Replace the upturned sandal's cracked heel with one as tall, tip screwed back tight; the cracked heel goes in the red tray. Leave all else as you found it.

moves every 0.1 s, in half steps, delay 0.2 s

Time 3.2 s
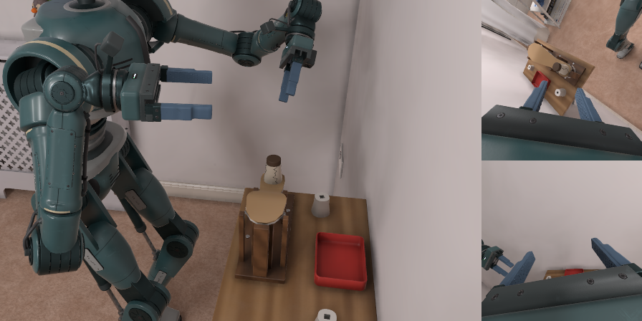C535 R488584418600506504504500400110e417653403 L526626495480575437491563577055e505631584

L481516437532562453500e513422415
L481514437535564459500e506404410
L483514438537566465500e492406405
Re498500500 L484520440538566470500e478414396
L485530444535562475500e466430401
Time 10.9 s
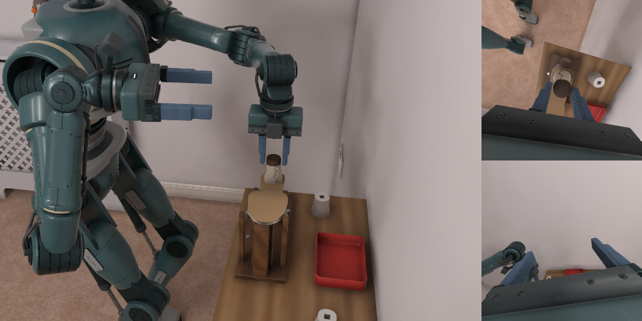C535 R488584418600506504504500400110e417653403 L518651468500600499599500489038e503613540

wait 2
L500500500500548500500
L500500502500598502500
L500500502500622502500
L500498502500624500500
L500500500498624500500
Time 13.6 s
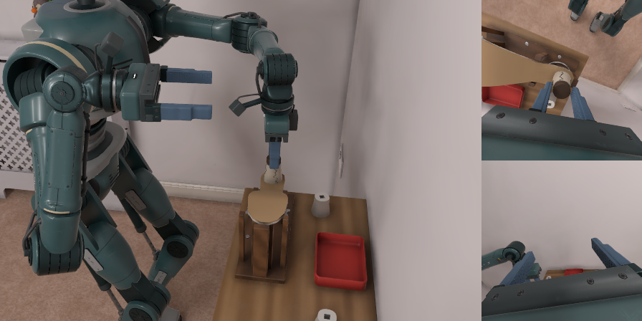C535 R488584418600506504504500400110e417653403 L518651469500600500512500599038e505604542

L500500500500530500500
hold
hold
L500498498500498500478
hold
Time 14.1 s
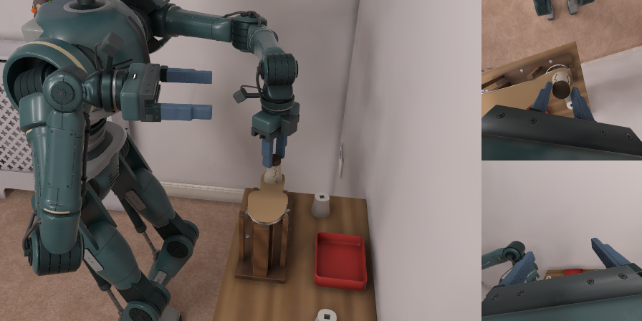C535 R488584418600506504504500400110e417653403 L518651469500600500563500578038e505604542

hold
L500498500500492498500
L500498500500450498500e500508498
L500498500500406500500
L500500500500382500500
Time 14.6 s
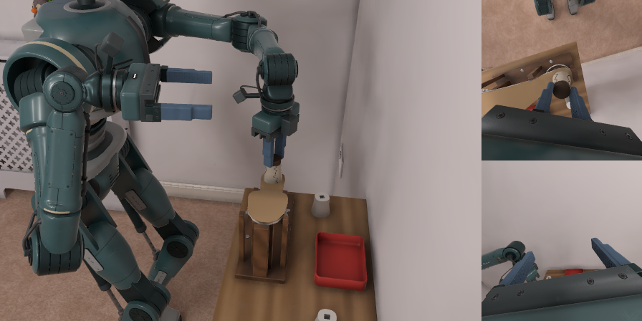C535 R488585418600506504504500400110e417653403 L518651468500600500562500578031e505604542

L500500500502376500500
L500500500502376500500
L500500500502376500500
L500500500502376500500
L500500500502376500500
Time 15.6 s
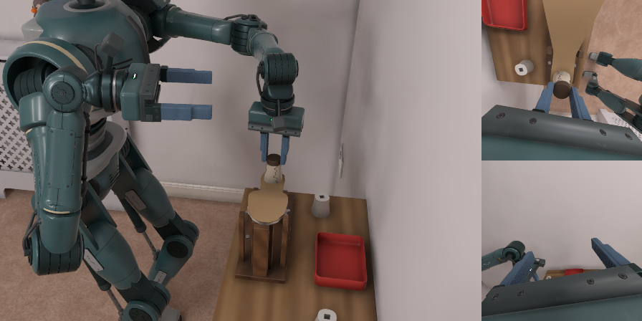C535 R488585418600506504504500400110e417653403 L518650468500600500401500515031e505607542

L500500500502376500500
L500500500502378500500
L500500500502376500500
L500500500502378500500
L500500500502376500500
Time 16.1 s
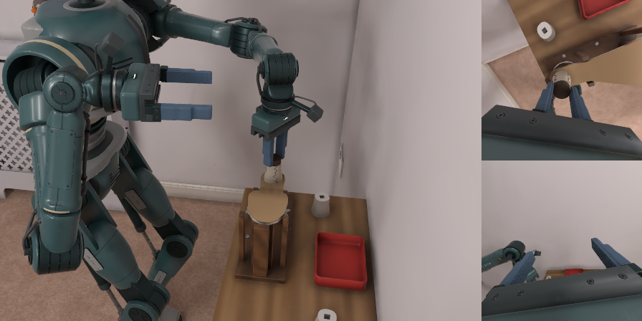C535 R488585418600506504504500400110e417653404 L518650468500600500442500419031e504608541

L500498500502376500500
L498498499502378500500e497512497
L498498499502376500500
L500500500501376498500
L502498500501376498500
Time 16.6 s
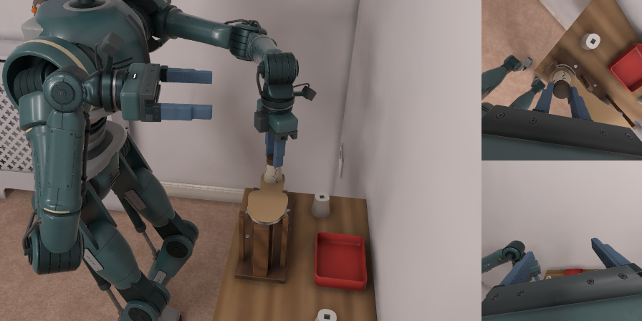C535 R488584418600506504504500400110e417653403 L518650468500600500546500411031e504610541

L500500500500384500510
L500500500500424500507
hold
L500500500500496500500
hold
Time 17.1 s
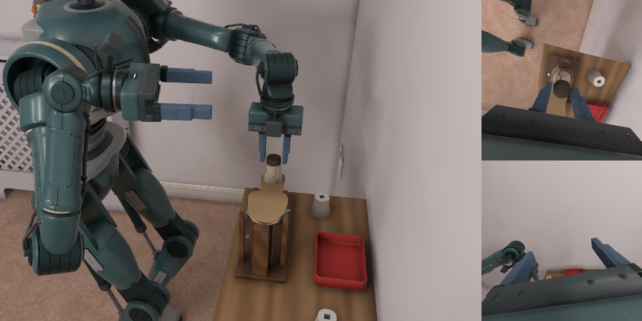C535 R488584418600506504504500400110e417653403 L518650468500600500599500488038e504612541

hold
L500500500500550500500
L500500500500598500500
L500500500500622500500
L500500500500622502500
L500500500499624502500e500498502
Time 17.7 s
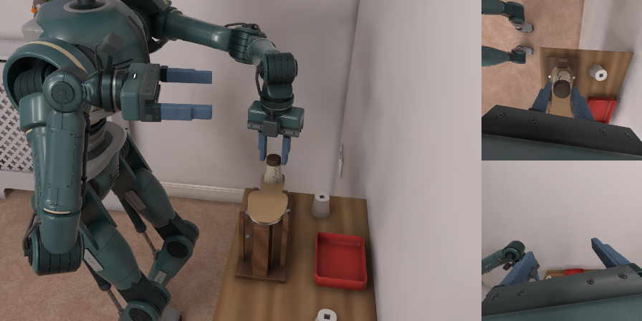C535 R488585418600506504504500400110e417653403 L518650468500600500591500458038e504611541

L500500500498624500500
L500500500498624500500
L502498500500622500500
L500500500500624500500
L500500500498624500500
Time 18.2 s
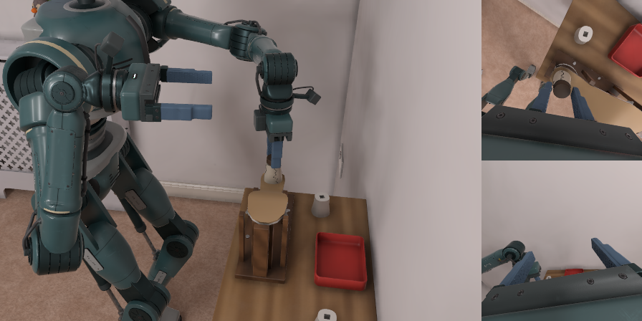C535 R488585418600506504504500400110e417653403 L518650468500600500504500400038e504609541

L500500500498624500500
L500500500499624502500
L500500500500624502500
L500500500500622500500
L500500500498624500500
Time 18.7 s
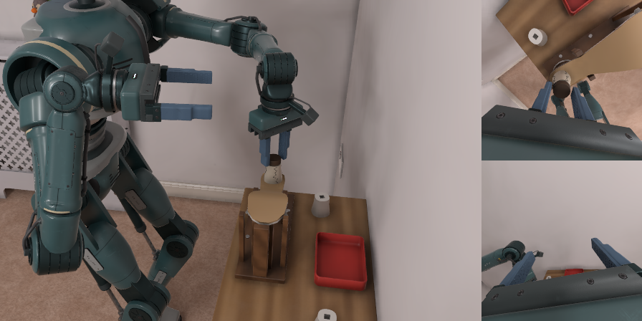C535 R488585418600506504504500400110e417653403 L518650468500600500412500452038e504607541

L500500500498624500500
L500500500498622500500
L500500500500622500500
L500500500500624502500e498502500
L500500500500624502500
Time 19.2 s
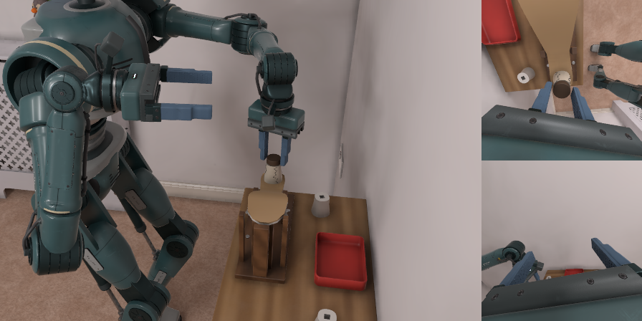C535 R488584418600506504504500400110e417653403 L518650468500600500417500556038e505605542

L500500500499624502500
L500500500498624500500
L500500500498624500500
L500500500500616500477
L500500500500574500500
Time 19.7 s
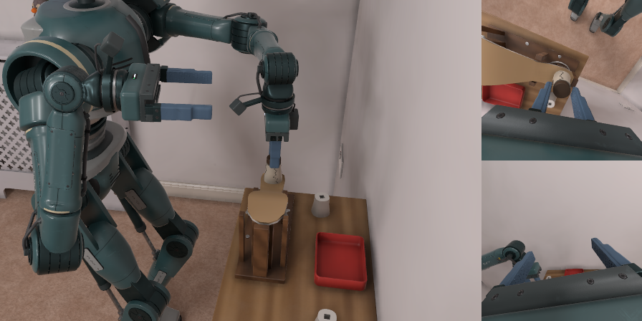C535 R488585418600506504504500400110e417653403 L518650468500600500512500599038e505605542

L500500500500530500500
hold
hold
hold
L500500500500452500500
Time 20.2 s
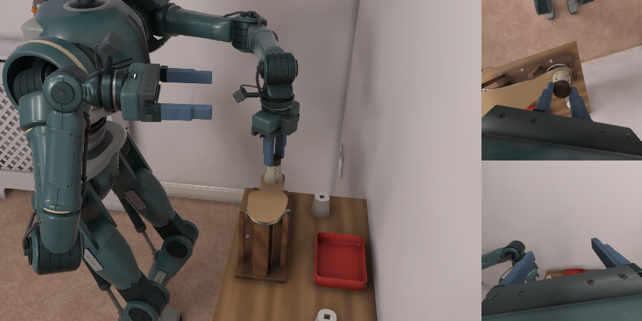C535 R488585418600506504504500400110e417653403 L518650468500600500563500578031e505604542

L500500500500402500500
L500500500500378500500
L500500500500378500500e500512500
L500500500502376500500
L500500500502378500500
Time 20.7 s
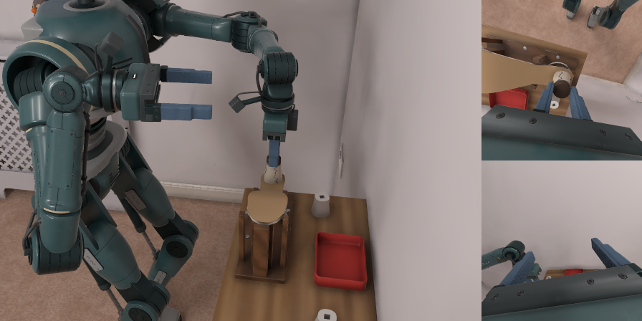C535 R488584418600506504504500400110e417653403 L518650468500600499502501600031e505604542

L500500500502378500500
L500500500502376500500
L500500500502376500500
L500500500502376500500
L500500500502378500500
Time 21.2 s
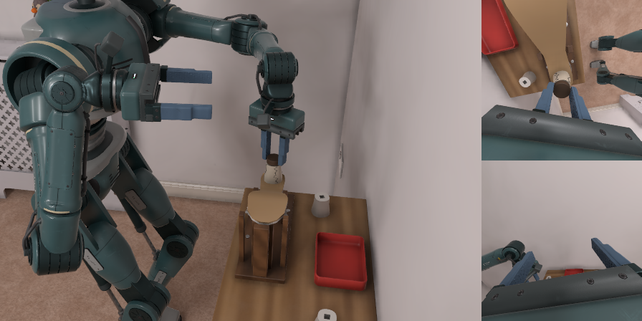C535 R488584418600506504504500400110e417653403 L518650468500600499412500547031e505606542

L500500500502376500500
L500500500501374498500
L500500500501378498500e498512499
L500500500502378500500
L500500500502376500500
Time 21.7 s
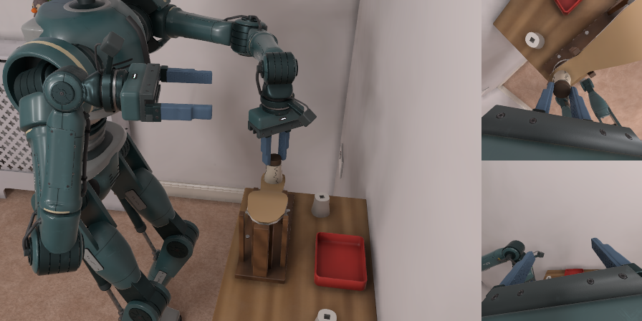C535 R488585418600506504504500400110e417653403 L518650468500600500412500452031e505607542

L500500500502376500500
L498500500502378500500
L500500500502378500500
L500500500504376499500
L500500500504376499500
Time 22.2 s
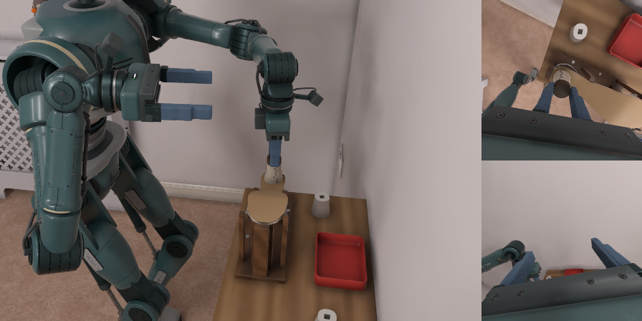C535 R488585418600506504504500400110e417654403 L518650468500600499514499401031e504609541

L500500500502376500500e501492496
L500500500502376500500
L500500500502384500510
L500500500500424500507
L500500500500470500500
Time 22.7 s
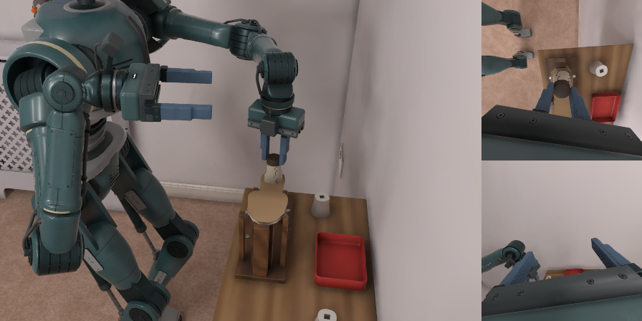C535 R488584418600506504504500400110e417653403 L518650468500600500594500467031e504609541

hold
hold
hold
L500500500500550500500
L500500500499598502500
L500500500499620502500
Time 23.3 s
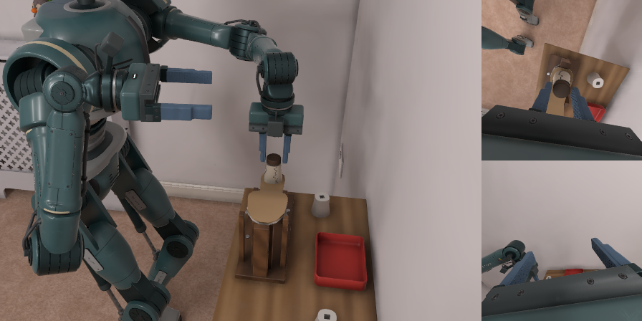C535 R488584418600506504504500400110e417653403 L518650468500600500599500489038e504609541

L500500500498622500500
L500500500498624500500
L500500500500624500500
L500500500500624500500
L498500500498624500500
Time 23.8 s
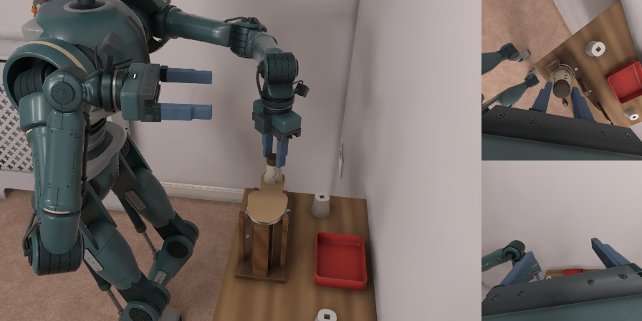C535 R488584418600506504504500400110e417653403 L518650468500600500546500411038e504607541

L500500500499622502500
L502500500499622502500
L500500500498624500500
L500500500498624500500
L500500500500622500500
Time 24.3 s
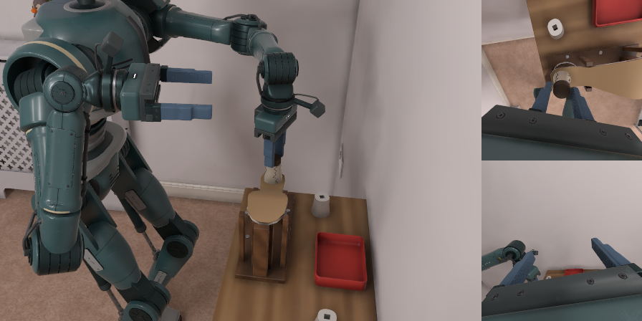C535 R488584418600506504504500400110e417653403 L518650468500600500442500419038e504606541

L500500500500624500500
L500500500498624500500
L500500500499624502500
L500500500500624502500
L500500500500624500500
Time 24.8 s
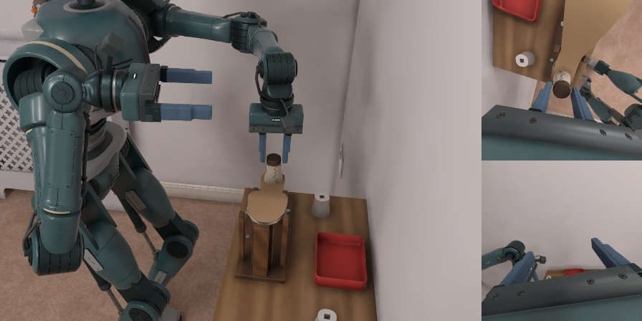C535 R488585418600506504504500400110e417653403 L518650468500600500401500515038e505604542

L500500500498624500500
L500500500498622500500
L500500500499624502500
L500500500500624502500
L500500500500624500500
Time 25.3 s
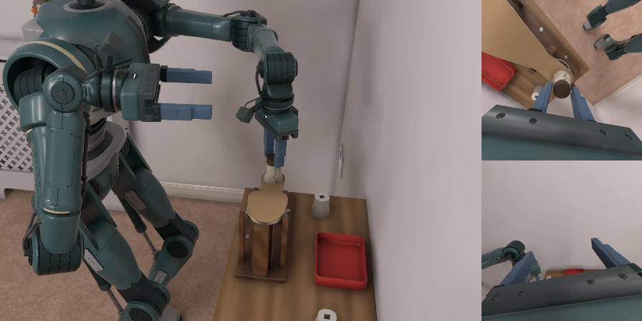C535 R488584418600506504504500400110e417653403 L518650468500600500469500595038e505603542

L500500500498616500477
L500502500498574500500
L500502500500530500500
hold
hold
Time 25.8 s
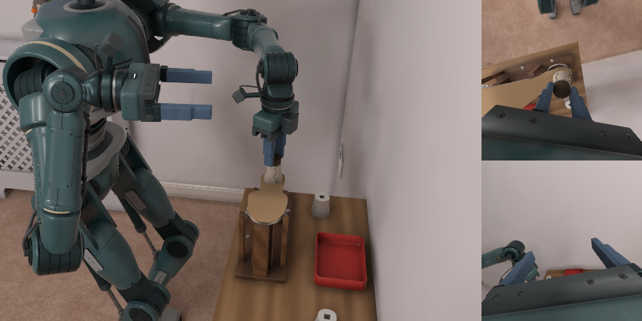C535 R488584418600506504504500400110e417653403 L518650468500600499561501579032e505603542

hold
L500502500502450501500e500508498
L500500500502402501500
L500500500502378500500
L500500500502378500500
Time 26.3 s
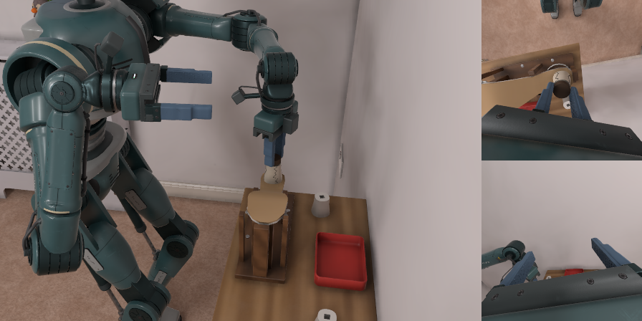C535 R488584418600506504504500400110e417653403 L518650468499600500544500590031e505603542

L500500500502376500500
L500500500502376500500
L500500500504376499500
L500500500502376500500
L500502500502378500500e499508496
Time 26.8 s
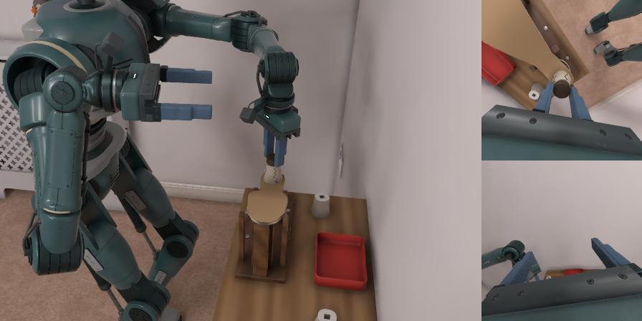C535 R488584418600506504504500400110e417653403 L518650468499600499440501580031e505604542

L500500500502378500500
L500500500502376500500
L500500500502376500500
L500500500501376498500
L500500500501376498500
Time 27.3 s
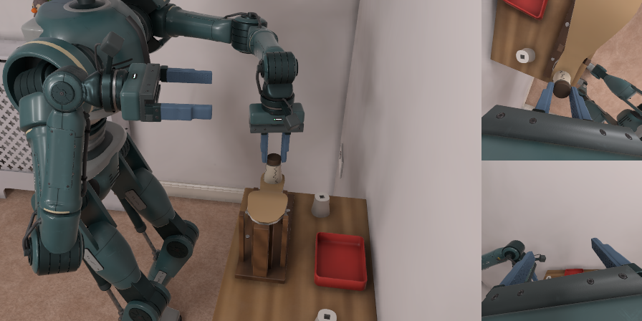C535 R488584418600506504504500400110e417653403 L518650468500600499401500483031e505605542

L500500500502376500500
L500500500500376500500e499510496
L500500500502376500500
L500500500502376500500
L500500500502378500500
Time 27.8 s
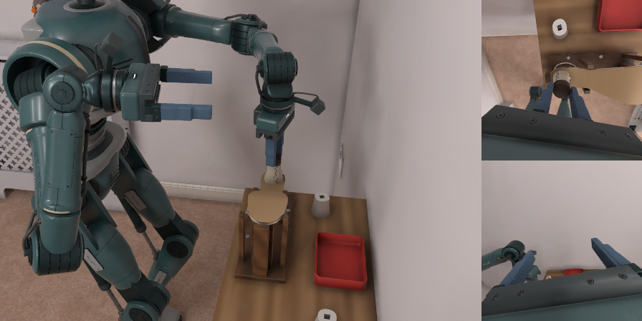C535 R488585418600506504504500400110e417653403 L518650468501600499471500404031e505606542

L500500500502376500500
L500500500502378500500
L500500500504378499500
L500500500504376499500
L498500500502384500510e497512497
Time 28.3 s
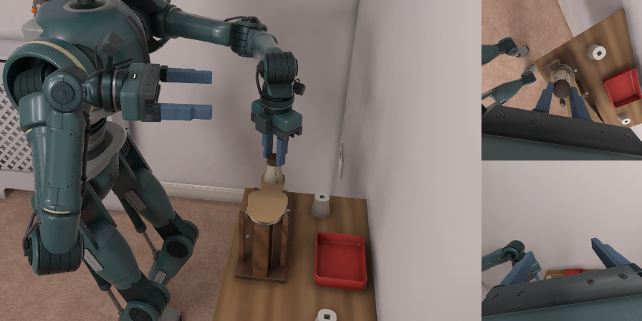C535 R488584418600506504504500400110e417653403 L518650468500600500572499430031e504607542

L498500500500424500507
L500500502500470500500
hold
hold
hold
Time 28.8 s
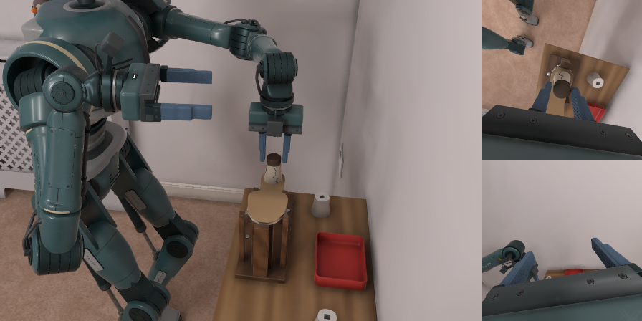C535 R488584418600506504504500400110e417653403 L518650468500600500599500489038e504609541

L500500500500550500500
L500500498499598502500
L500500498499620502500
L502500500498624500500
L500500500498624500500
L500500500500624500500
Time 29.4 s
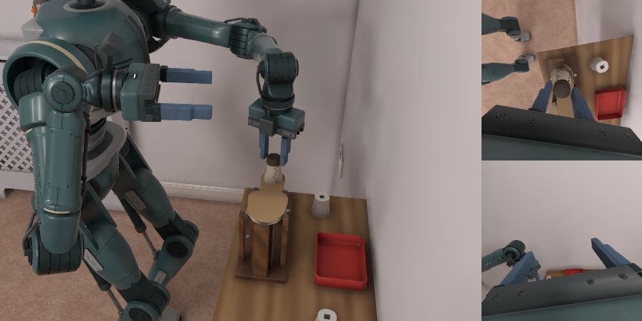C535 R488585418600506504504500400110e417653403 L518650468500600500579500439038e504608541

L500500500500624500500
L500500500498624500500
L500500500499624502500
L500500500498622500500
L500500498498624500500
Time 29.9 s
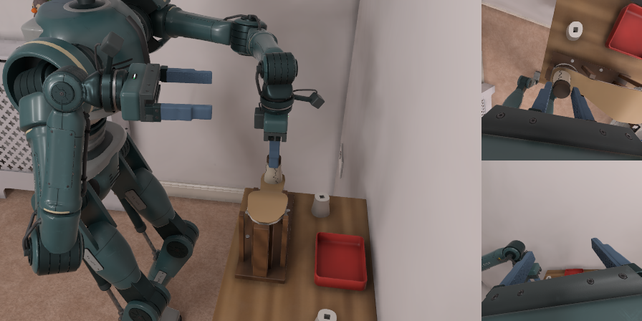C535 R488585418600506504504500400110e417653403 L518650468500600500481500402038e504606541

L500500500500624500500
L502500500500624500500
L500500500498624500500
L500500500499624502500
L500500500500624502500
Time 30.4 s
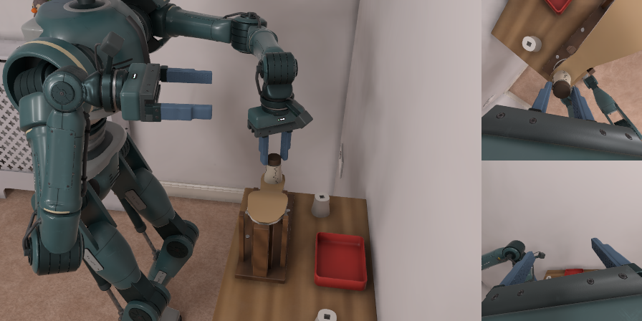C535 R488584418600506504504500400110e417653403 L518650468500600500408500462038e505604542

L500500498500624500500
L500500498498622500500
L500500500498622500500
L502500501498622500500
L500500500500624500500
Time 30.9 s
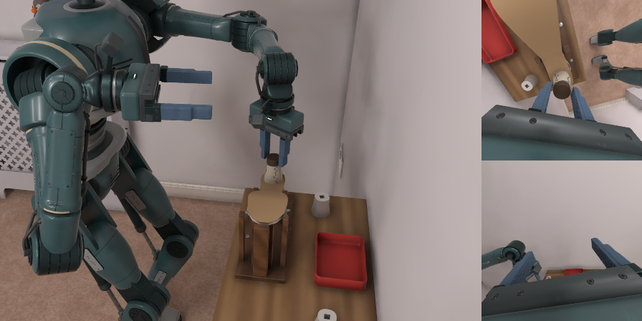C535 R488585418600506504504500400110e417653403 L518650468500600500432500573038e505603542

L500500500500624502500
L500500500500624502500
L500500500498622500500
L500500498498624500500
L500500500500618500477
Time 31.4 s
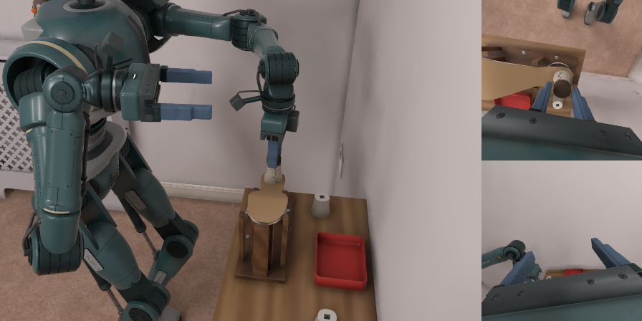C535 R488585418600506504504500400110e417653403 L518650468500600500534500594038e505603542

L500500500500574500500
L500500500500528500500
hold
hold
hold
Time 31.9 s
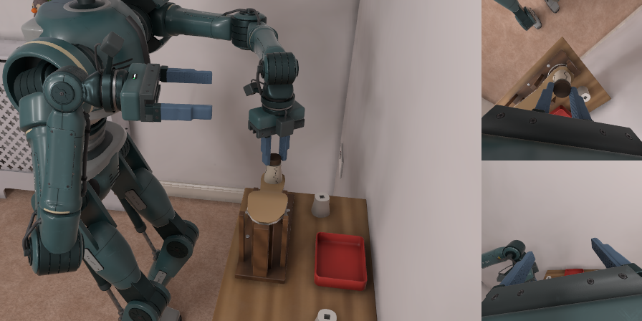C535 R488585418600506504504500400110e417653403 L518650468500600500590500544031e505602542

L500500500500452500500e501510498
L500500500500402500500
L500500500502378500500
L500500500502376500500
L500500498502376500500
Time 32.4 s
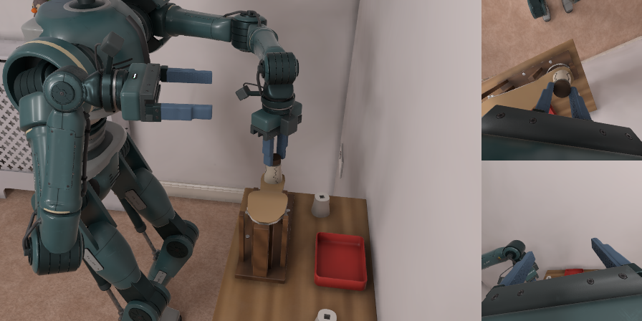C535 R488584418600506504504500400110e417653403 L519650468500600500571500570031e505603542

L500500500502376500500
L500500498502378500500
L500500498501378498500
L500500498501376498500
L500500498502378500500
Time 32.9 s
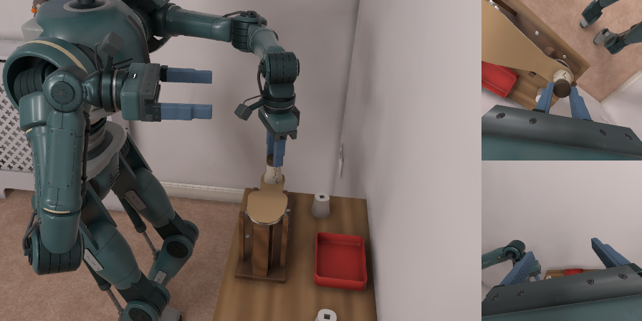C535 R488584418600506504504500400110e417653403 L519650468499600499459500591031e505604542

L500500498500376500500
L499500496500376500500
L499500496500376498500e499508496
L501500496501376498500
L501500496501376498500
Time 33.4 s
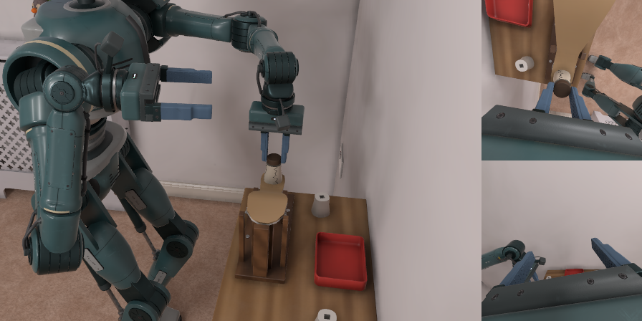C535 R488584418600506504504500400110e417653403 L518650468500600500400500506031e505604542

L503500495500376498500
L503500497499376496500
L503500497501376496500
L503500497501378498500
L501500498501376498500
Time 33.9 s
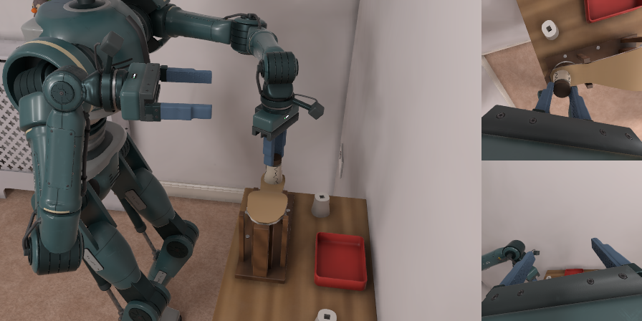C535 R488584418600506504504500400110e417653403 L518650468500600500450500413031e504605541

L502500500501378498500e498510492
L502500500502376500500
L502500500502378500500
L500498500502376500500
L500498500500376498500
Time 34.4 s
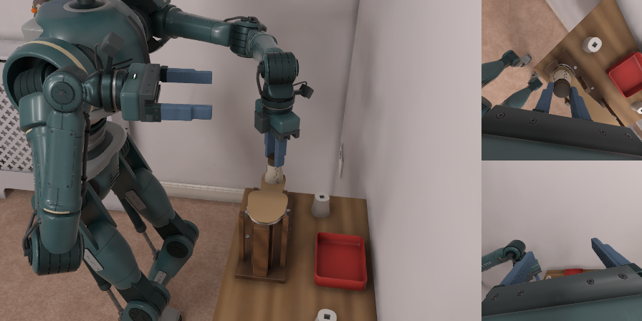C535 R488585418600506504504500400110e417653403 L518650468500600501555501416031e504607541

L500500500500384498500
L500498502500426500500
L500492500
L500486500
L500484500
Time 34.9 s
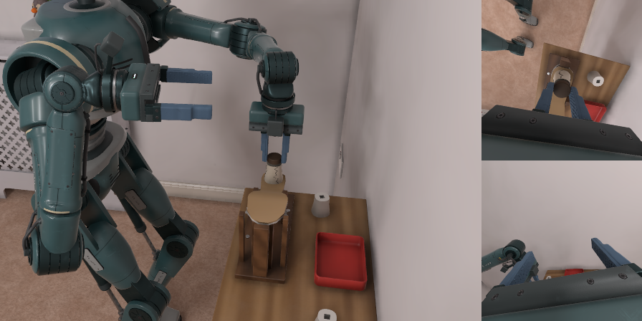C535 R488585418600506504504500400110e417653403 L518649468500600500599500488031e504608540

L500490500
hold
hold
R524512505501500506500 L501480504500500498500
R552524510501500512500 L507462513499500496500
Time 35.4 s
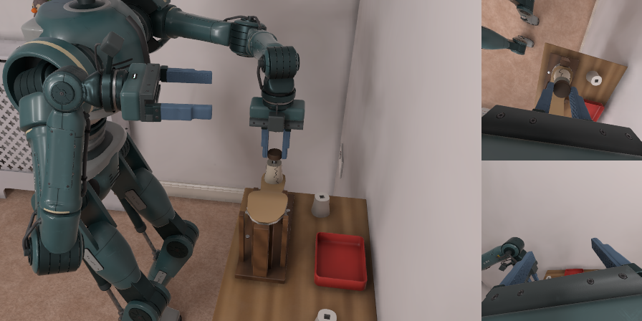C535 R488584418600506504504500400110e417653403 L519647468500600500599500489031e504607540

R586538517502502518500 L527460535493500487500
R606550522501504522500e545472489 L547474561486500477500
R615562534503504530500e567470496 L563484584482500469500
R609570544502504534460e580472508 L568486595479500464500e529516631
R587582562503506540460e587478519 L571488600479500462500
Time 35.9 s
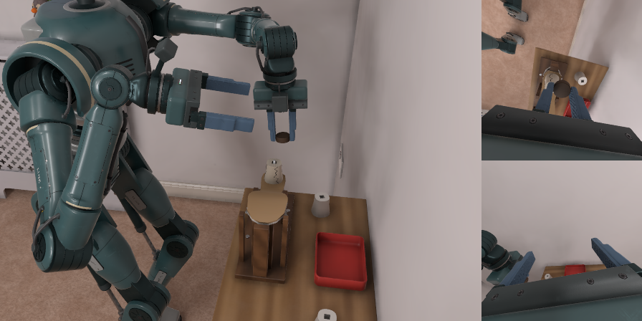C535 R503592421598518503503502400110e422649401 L523640475509599495599490489031e507604550

R560592580502506545460e585486531 L571486598479500462500
R529596596503508547463e578484533 L568486595479500464500
R506598603503508549500e564466520 L562486588482500465500
R492598607501510549500e560450509 L550490570485500473500
R489596601501510547500e560442510 L534490547490500482500
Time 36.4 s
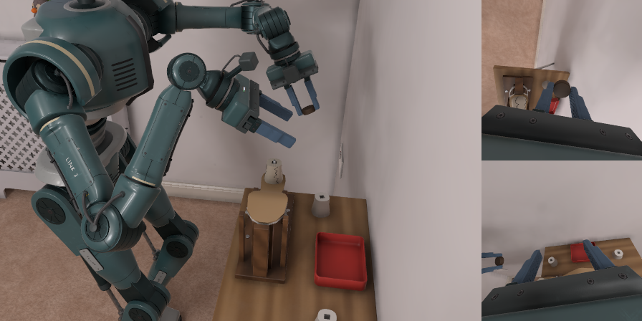C535 R523613439585552499497504400081e442644407 L541636500542588478590456494031e510608584

R489598593502510543500e556452518 L518494523496500491500
R489594577500508537500e543466519 L506500507
R492582551500504525500e526478512
R494564526501502512500e503490497
R496536509e494496491
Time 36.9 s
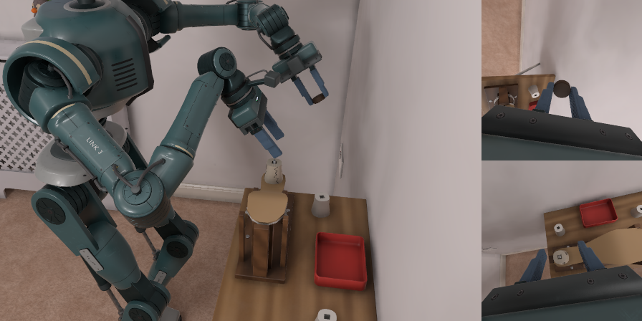C535 R520640466557582492487500401062e457632411 L548634512554579472582443498031e506610599

R499512502 L500498500
hold
hold
R500500500500500502500
hold
R500510500500500500488
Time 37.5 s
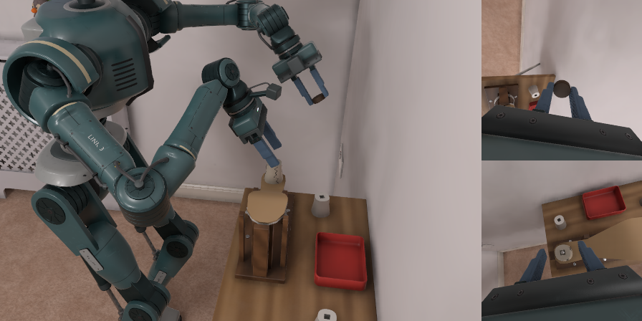C535 R520646468555583492486500401062e457630411 L548634512554579472582443498031e506610599

R502530501500502500500
R502544501
R500544502
R500534500
R500516500
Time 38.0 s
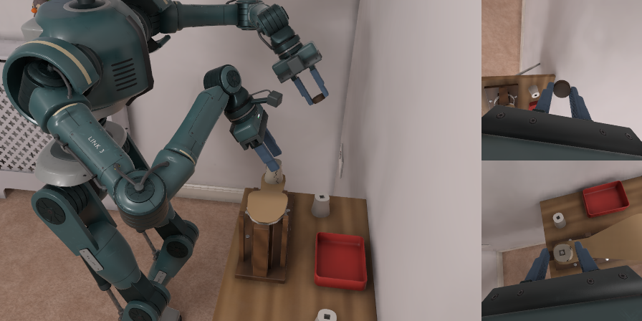C535 R520650468554584492485500401050e456633411 L548634512554579472582443498031e506610599

hold
hold
R500500500500500500465
hold
R500500500
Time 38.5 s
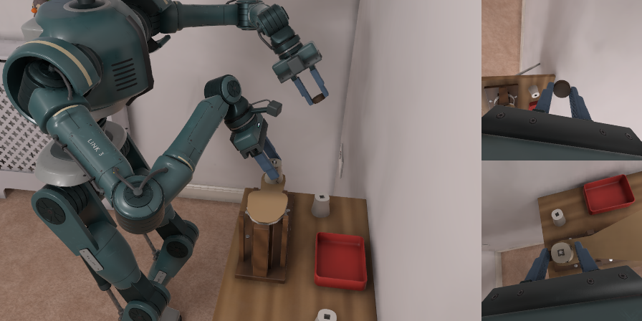C535 R520656468554584492485500401050e455635411 L548634512554579472582443498031e506610599

hold
hold
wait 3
R500474500
R500448500
R500424500e526442496
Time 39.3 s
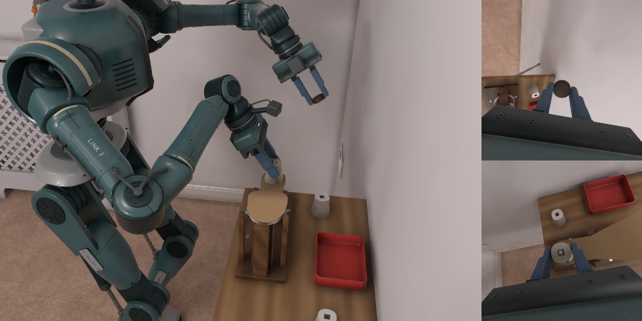C535 R520656468554584492485500401037e455635411 L548634512554579472582443498031e506610599

R503416495e523422486
R517424475500494502500e504424472
R532446451501484504500e485450471
R551468420501474504500e464474461
R563490401500468502500e458490463
